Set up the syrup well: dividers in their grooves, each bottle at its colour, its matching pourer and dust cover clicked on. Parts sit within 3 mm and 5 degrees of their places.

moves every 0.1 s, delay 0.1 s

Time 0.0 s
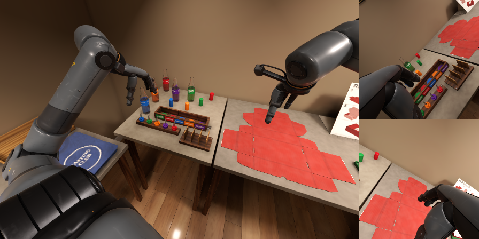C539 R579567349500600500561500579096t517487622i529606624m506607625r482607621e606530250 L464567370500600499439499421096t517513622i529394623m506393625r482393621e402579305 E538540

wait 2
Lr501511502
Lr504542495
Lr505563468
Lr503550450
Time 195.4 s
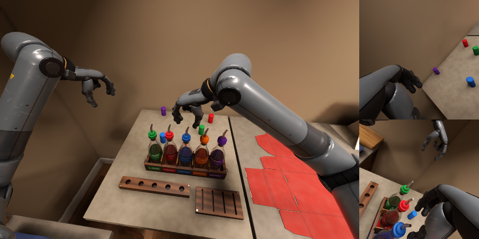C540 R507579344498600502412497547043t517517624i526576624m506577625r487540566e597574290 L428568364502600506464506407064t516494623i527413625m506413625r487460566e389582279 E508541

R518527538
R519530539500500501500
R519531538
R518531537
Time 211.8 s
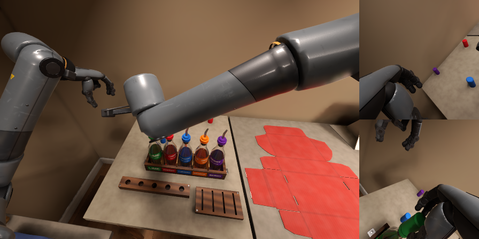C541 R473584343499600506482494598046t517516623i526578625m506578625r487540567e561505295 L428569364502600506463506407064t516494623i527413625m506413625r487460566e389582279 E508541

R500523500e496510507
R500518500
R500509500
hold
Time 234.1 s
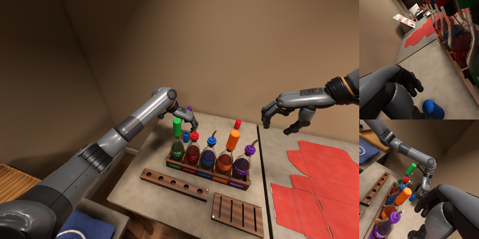C540 R573569328495600504416494554038t516520624i526573625m506574625r487540566e625524232 L509626378506600500400506505043t517483623i526424625m506423624r487460567e435588308 E508541

hold
hold
L501507501
L502514501
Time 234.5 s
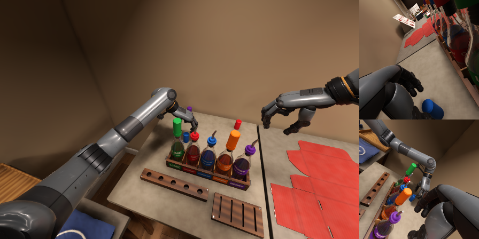C540 R573569328495600504416494554038t516520624i526573625m506574625r487540566e625524232 L509627378506600500400506505043t517483623i526424625m506423624r487460567e436589308 E508541

L502518500
L501519500
L500517499
L500513500
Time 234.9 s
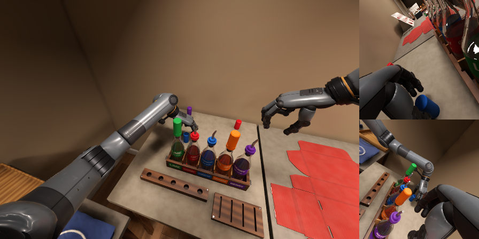C540 R573569328495600504416494554038t516520624i526573625m506574625r487540566e625524232 L509634378506600500400506505043t517483623i526424625m506423624r487460567e437590307 E508541

L500507500
hold
hold
Lt500497500i500503500m500503500
Lt500495500i500505500m500505500
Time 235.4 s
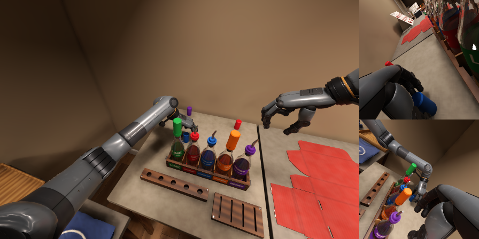C540 R573569328495600504416494554038t516520624i526573625m506574625r487540566e625524232 L509637378506600500400506505042t517483623i526425625m506424624r487460567e438591307 E508541

Lt500495500i500505500
Lt500496500i500505500m500505500
Lt500497500i500505500m500505500
Lt500497500i500505500m500505500
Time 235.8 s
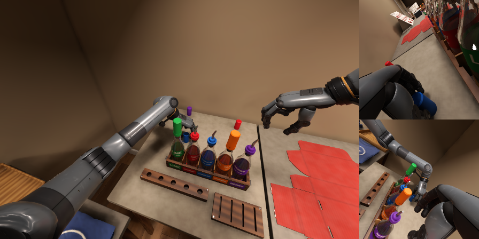C540 R573569328495600504416494554038t516520624i526573625m506574625r487540566e625524232 L509637378506600500400506505030t517477623i525431625m506430624r487460567e438591307 E508541

Lt500497500i500505500m500505500
Lt499500500i500501500m500505500
Lt500501500m500505500
Lt500499500i500502500m500500499
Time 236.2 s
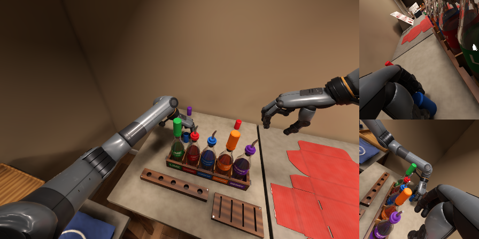C540 R573569328495600504416494554038t516520624i526573625m506574625r487540566e625524232 L509637378506600500400506505026t517477624i525434625m506435625r487460567e438591307 E508541

Lt501490499i500506499m500502499r500500499
Lt501484497i499508498m500504498r500500497
Lm500506498
Lt502485497i499509498m500507498r500500497
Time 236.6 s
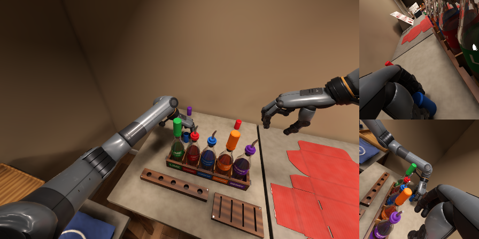C540 R573569328495600504416494554038t516520624i526573625m506574625r487540566e625524232 L509637378506600500400506505023t516475624i525435625m506436624r487460564e438591307 E508541

Lr500500497
Lr500500497
Lt502485496i499509497r500500497
L500498500
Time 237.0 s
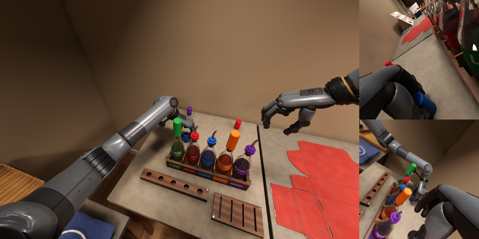C540 R573569328495600504416494554038t516520624i526573625m506574625r487540566e625524232 L509637378506600500400506505023t516475624i525435625m506436624r487460561e438591307 E508541

L500489500500499500500t502484496i499510497m500507497r500499497
L500478500500497500500
L500464498500494500500t502483495r500499498
L501453496500492500500r500499498
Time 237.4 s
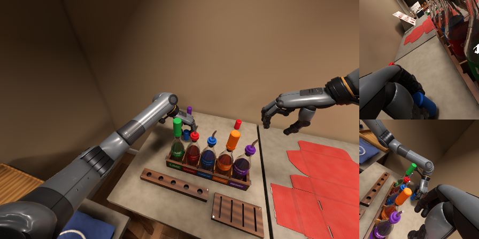C541 R573569328495600503416494554038t516520624i526573625m506574625r487540566e625524231 L509630378506600500400506502023t516475624i525435625m506436624r487459558e436590307 E508541

L503447494500491500500t503482495m500508497
L504446492500490500500t503480495i499512497m500509497r500499499
L506447488499490500500
L507449485499490500500
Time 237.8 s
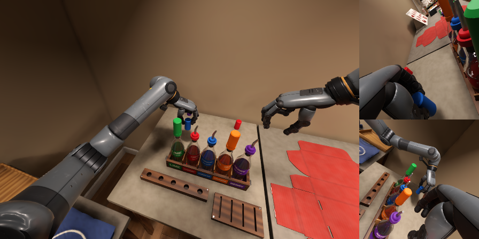C540 R573569328495600503416494554038t516520624i526573625m506574625r487540566e625524232 L511607375506600501401506487022t517475623i525435625m506437624r486458556e432587308 E508541

L510451480499490500500t503480494
L512453475500490500500
L514456470500490500500
L516460466499490500500
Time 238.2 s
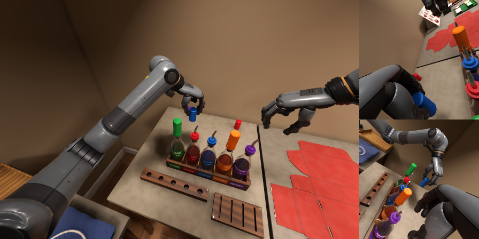C540 R573569328495600503416494554038t516520624i526573625m506574625r487540566e625524232 L515585366505600502404506472022t517475623i525436625m506437624r486457556e431583310 E508541

L518465463499490500500
L520469460499491500500
L521472459499491500500
L520475460500491500500
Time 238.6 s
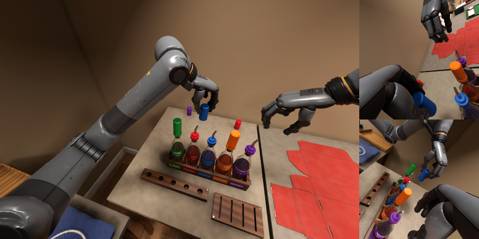C540 R573569328495600503416494554038t516520624i526573625m506574625r487540566e625524232 L525568347505600502410506456022t517475623i525435625m506437624r486457556e435579313 E508541

L516483466500492500500
L512493476499494500500
L507505487499497500500
L502512496
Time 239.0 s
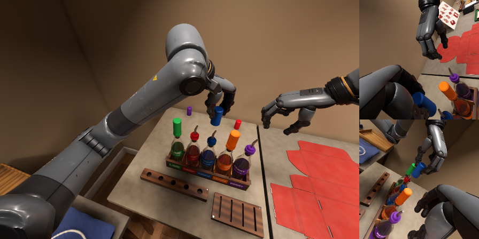C540 R573569328495600504416494554038t516520624i526573625m506574625r487540566e625524232 L530565336505600502415505448022t517475623i525435625m506437624r486457556e439577315 E508541

L499510500
hold
hold
hold
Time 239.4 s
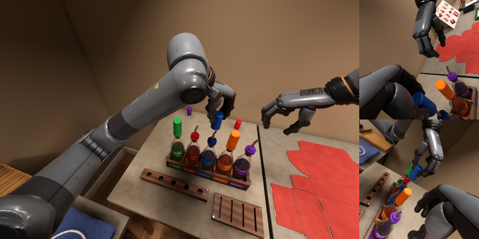C540 R573569328495600504416494554038t516520624i526573625m506574625r487540566e625524232 L530567335505600502415505448022t517475623i525435625m506437624r486457556e439579314 E508541

L500508500499500499500
L499516501
L499519501499500499500
L499520501
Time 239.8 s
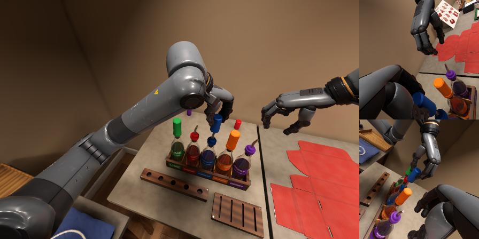C540 R573569328495600504416494554038t516520624i526573625m506574625r487540566e625524232 L530572336506600501415506448022t517475623i525435625m506437624r486457556e437581313 E508541

L500521500
L500521499
L500519500
L500515500
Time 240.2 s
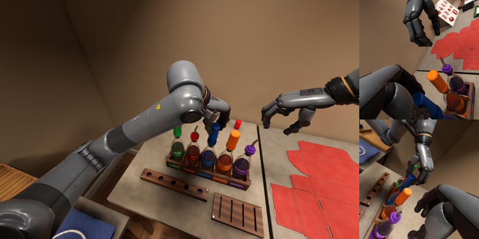C540 R573569328495600504416494554038t516520624i526573625m506574625r487540566e625524232 L530582336506600501415506448022t517475623i525435625m506437624r486457556e434587309 E508541

L499508500
L499502500
hold
hold
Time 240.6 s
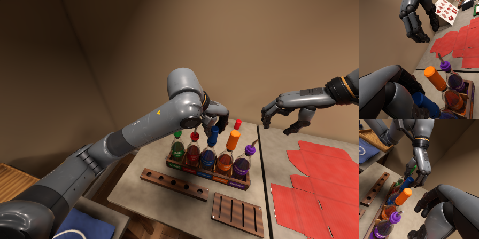C540 R573569328495600504416494554038t516520624i526573625m506574625r487540566e625524232 L530584336507600501415506448022t517475623i525435625m506437624r486457556e433588308 E508541

R500500500 Lt501490498i500506498m500504498
L500500501t500499500i500501500m500501500
Lt500501500i500499500m500499500
L500499500t500501500i500498500m500498500
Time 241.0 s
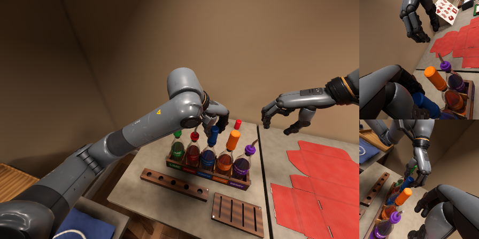C540 R573569328495600504416494554038t516520624i526573625m506574625r487540566e625524232 L530584336507600501415506448025t517477624i525434625m506436625r486457556e433588308 E508541

L500492500t500501500i500498500m500498500
L500484499t500502500i500497500m500497500
L498480498t500506500i501492500m500492500r500501504
L495481496t500504500i501493499r500501505
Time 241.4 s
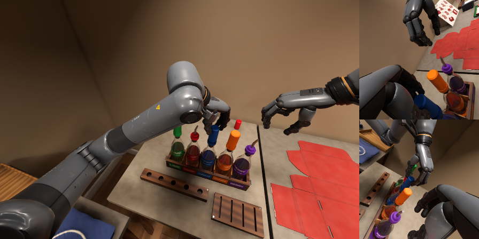C541 R573569328495600503416494554038t516520624i526573625m506574625r487540566e625524231 L530579335506600501415506448030t517478624i525431625m506433625r486457556e434586309 E508541

L490488493t500501500i500496499r500501505
L485498491r500501505
L488505492r500501505
L494509496i500501500r500501504
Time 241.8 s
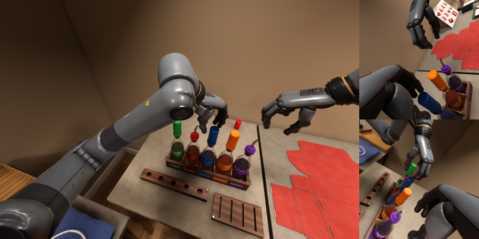C540 R573569328495600504416494554038t516520624i526573625m506574625r487540566e625524231 L525576332507600501415506448038t517481624i526426624m506426625r487459564e431586309 E508541

L498512499
L500514499
L500518500
L499521501
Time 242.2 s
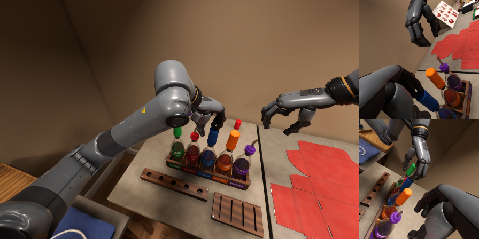C540 R573569328495600504416494554038t516520624i526573625m506574625r487540566e625524232 L525578332509600503415509448037t517480624i526426624m506427623r487460566e430588308 E508541

L499522501
L500521501m500500502
Li500501501
L501501503500500500500t500501500i500500501m500498503
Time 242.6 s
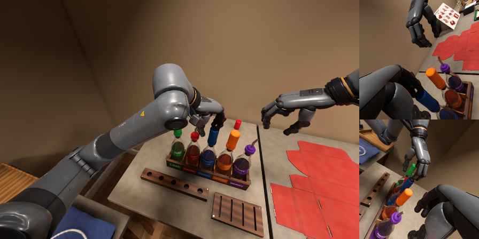C540 R573569328495600504416494554038t516520624i526573625m506574625r487540566e625524232 L525578333511599504415512448038t517480624i526426624m506426623r487460566e429589307 E508541

R501501503
Li500499501
Li500499500m500499500
hold
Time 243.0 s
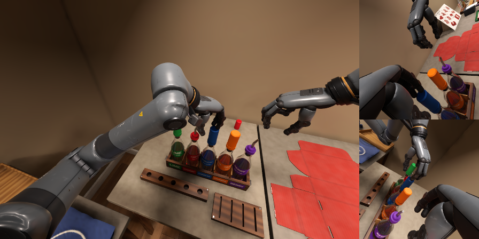C540 R573569328495600504416494554038t516520624i526573625m506574625r487540566e625524232 L525577332512599505416513448039t517481624i526425625m506425625r487460566e429589306 E508541

hold
R501501508500503500500t500497500i500503500m500503500 L500495501499500501500t500499500i500501500m500501501
R503502516500506500500 L497487501m500502501
R505509527500510500500 L487484503499498501500m500502500
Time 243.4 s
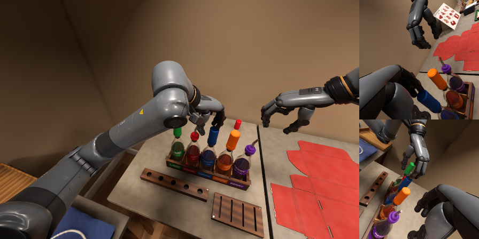C540 R574569331495600504419494558042t516518624i526576625m506576625r487540566e625525234 L524575333511599504416511448038t517481624i526426625m506426626r487460566e429587307 E508541

R506518537500514500500 L474485505499496501500i500501500m500501499
R506524542500516500500 L461487507499495501500
R506527545501518500500 L452489509499494502500
R507529545501518499500 L448491509500493502500
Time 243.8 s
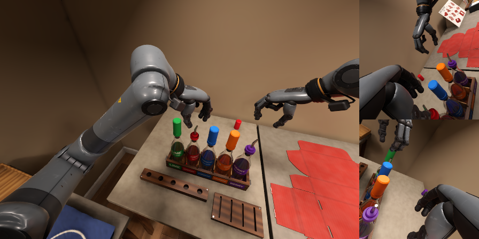C540 R577577347496600504432494573043t516517624i526576625m506577625r487540566e625527243 L511570335509599504419510442037t517480624i526426625m506427625r487460566e424586306 E508541

R507530544501518499500e496510533 L448493508500493502500
R508530544501519500500e494510533 L448495508499494502500e468497482
R508530545501519500500e492513534 L448495509499494502500e464493480
R507531544501518499500e490516535 L448496509499493502500e467493478
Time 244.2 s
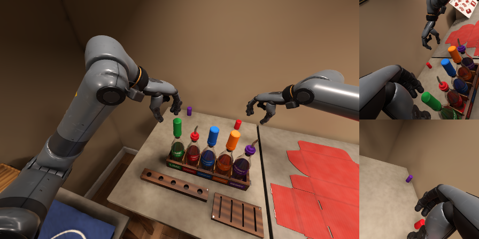C540 R580590366497600505455495589043t516517624i526576625m506577625r487540566e623532257 L488567339507600504425507434037t517480624i526427625m506427625r487460566e411586299 E508541

R507531544501518499500e487517535 L449498509499494502500e466490475
R508532544501518500500e484519535 L451501508499494502500e470493474
R508532543501518500500e481521535 L456503507500494502500
R507532543502519499500 L470506505500496502500
